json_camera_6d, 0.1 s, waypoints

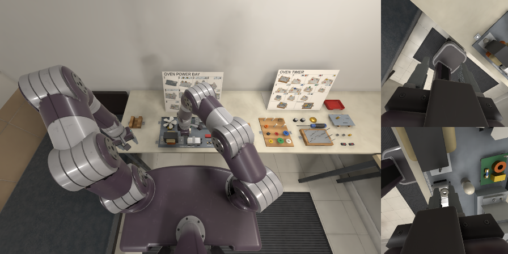R -30 51 922, 1 50 87, 5 -87 50, 19. L -329 93 759, 0 49 87, 88 -41 24, 64. Base. Camera 913, 0 -50 -87
{"right": {"position": [-0.030, 0.051, 0.922], "rotation": [-0.999, -0.035, 0.031, 0.046, -0.866, 0.498], "gripper": 0.019}, "left": {"position": [-0.329, 0.093, 0.759], "rotation": [-0.474, -0.767, 0.433, 0.881, -0.411, 0.236], "gripper": 0.064}, "base": [0.000, 0.000, 0.000]}

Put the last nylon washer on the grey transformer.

{"right": {"position": [-0.056, 0.062, 0.938], "rotation": [-0.999, -0.029, 0.017, 0.033, -0.868, 0.495], "gripper": 0.000}, "left": {"position": [-0.329, 0.093, 0.759], "rotation": [-0.474, -0.767, 0.433, 0.881, -0.411, 0.236], "gripper": 0.064}, "base": [0.000, 0.000, 0.000]}
